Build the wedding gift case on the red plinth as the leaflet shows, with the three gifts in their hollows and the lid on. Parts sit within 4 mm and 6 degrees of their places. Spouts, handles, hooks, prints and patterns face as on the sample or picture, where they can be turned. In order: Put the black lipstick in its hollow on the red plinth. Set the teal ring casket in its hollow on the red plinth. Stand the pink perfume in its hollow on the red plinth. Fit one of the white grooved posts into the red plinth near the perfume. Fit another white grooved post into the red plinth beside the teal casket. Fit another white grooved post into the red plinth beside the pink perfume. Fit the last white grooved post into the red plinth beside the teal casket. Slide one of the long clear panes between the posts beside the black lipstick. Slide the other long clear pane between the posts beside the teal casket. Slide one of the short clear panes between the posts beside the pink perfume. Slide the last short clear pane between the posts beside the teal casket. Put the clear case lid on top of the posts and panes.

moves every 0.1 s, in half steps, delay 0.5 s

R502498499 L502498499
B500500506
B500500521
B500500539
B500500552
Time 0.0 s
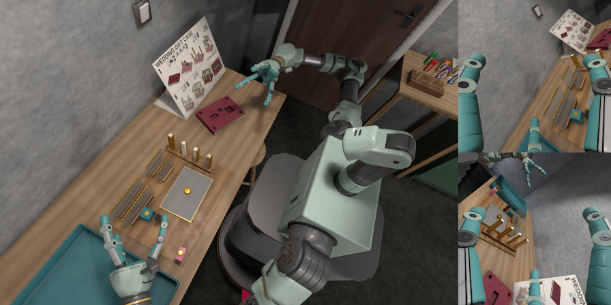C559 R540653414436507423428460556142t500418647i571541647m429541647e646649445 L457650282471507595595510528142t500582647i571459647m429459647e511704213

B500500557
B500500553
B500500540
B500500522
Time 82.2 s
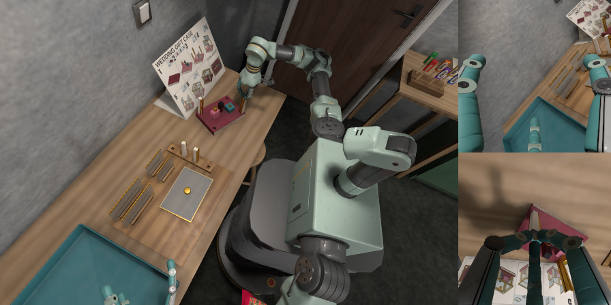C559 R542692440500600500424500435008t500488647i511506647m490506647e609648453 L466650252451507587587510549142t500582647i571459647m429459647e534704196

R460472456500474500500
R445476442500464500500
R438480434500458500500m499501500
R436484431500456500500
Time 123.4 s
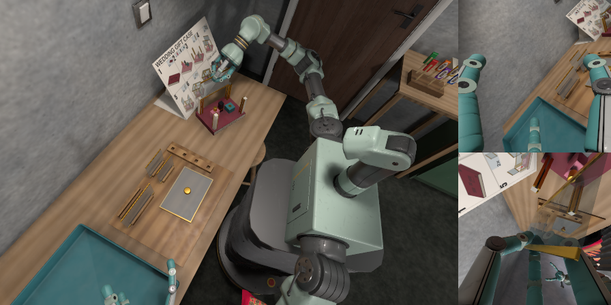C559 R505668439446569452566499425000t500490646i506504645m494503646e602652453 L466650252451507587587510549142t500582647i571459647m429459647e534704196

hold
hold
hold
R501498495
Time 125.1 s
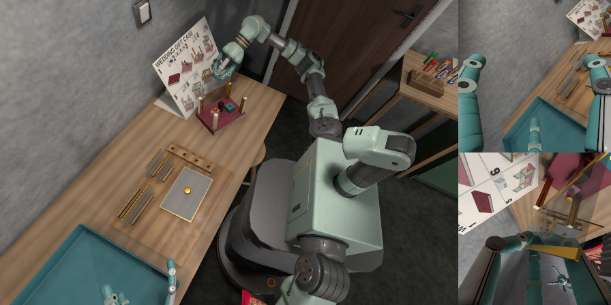C559 R506673446445569453564500423000t500490646i505504645m494503646e603652453 L466650252451507587587510549142t500582647i571459647m429459647e534704196

R504498495505498504500t502517490
R504498495505498504500t502517490
R505498497505498504500t502517490
R505500497500498504500t502517490
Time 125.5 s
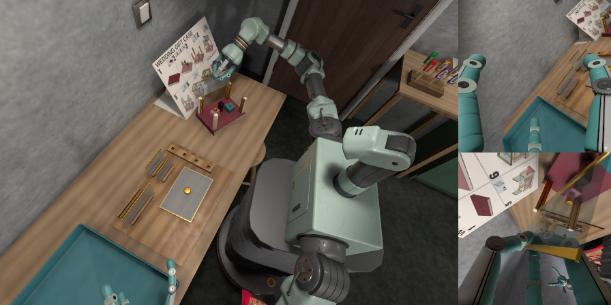C559 R506675446445569453564500423000t500490646i505504645m494503646e603653453 L466650252451507587587510549142t500582647i571459647m429459647e534704196

R506502499499498505500t502517490m514485488
R505508501t502517490
R506510503498500504500t502517490
R506508503t502517490
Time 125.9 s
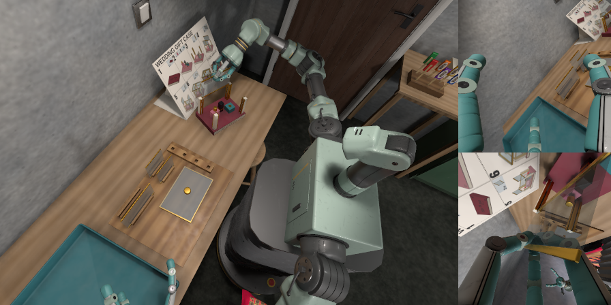C559 R506676446444569454565503424000t500490646i505504645m494503646e605653453 L466650252451507587587510549142t500582647i571459647m429459647e534704196

Rt502517490
R502498499t502517490m513485488
Rt502517490
R501496497t502517490
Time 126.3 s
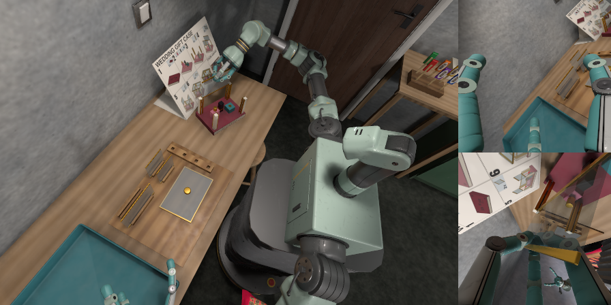C559 R507677446442567454566504425000t500490646i505504645m494503646e606652453 L466650252451507587587510549142t500582647i571459647m429459647e534704196

R501498497t502517490
R502510496501500502500t502517490
R502522496t502517490
R503536498499498503500t502517490
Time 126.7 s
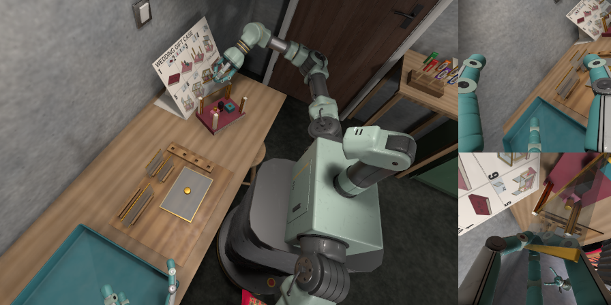C559 R507678446442566453566504425000t500490646i505504645m494503646e608652453 L466650252451507587587510549142t500582647i571459647m429459647e534704196

R503546498t502517490
R502554499t502517490
R502560499t502517490
R502560499t502517490
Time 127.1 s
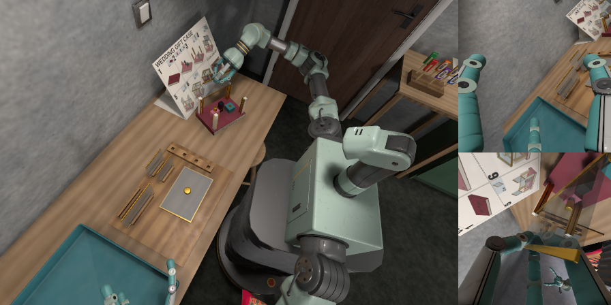C559 R507679446441566453566505425000t500490646i505504645m494503646e608652453 L466650252451507587587510549142t500582647i571459647m429459647e534704196

R503556498t502517490
R503544498t502517490
R503530498t502517490
R502520499t502517490
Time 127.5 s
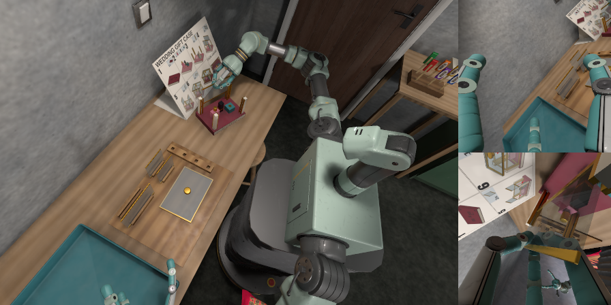C559 R507688446441565452566505425000t500490646i505504645m494503646e609653453 L466650252451507587587510549142t500582647i571459647m429459647e534704196

R502514499t502517490
R502508499t502517490
Rt502517490
Rt502517490
